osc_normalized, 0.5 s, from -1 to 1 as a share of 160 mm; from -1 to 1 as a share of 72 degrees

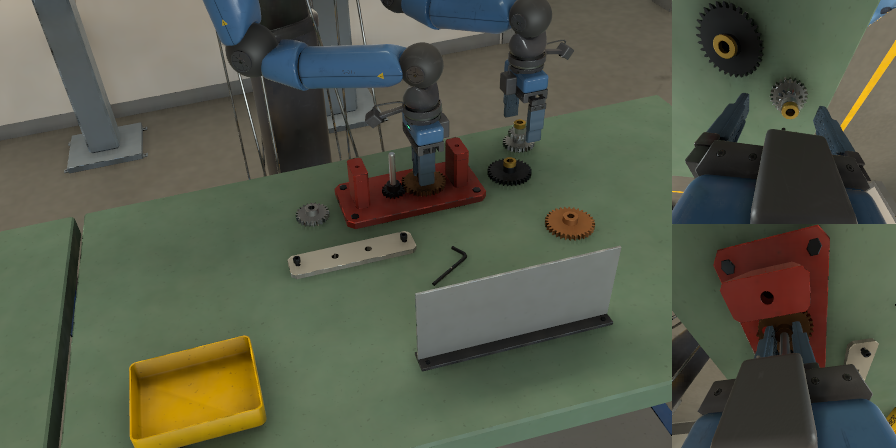R 387 35 45, 0 0 -100, 95 -30 0, 25. L 378 283 57, 0 0 -100, -96 29 0, 94. Base. Camera 1275 -585 807, -70 34 -63, 50 86 -10

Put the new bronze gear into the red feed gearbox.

[-0.001, -0.002, 0.378, 0.000, 0.000, 0.000, 0.67, 0.555, -0.229, 0.110, 0.004, -0.003, 0.011, -1.00, 0.000, 0.000, 0.000]
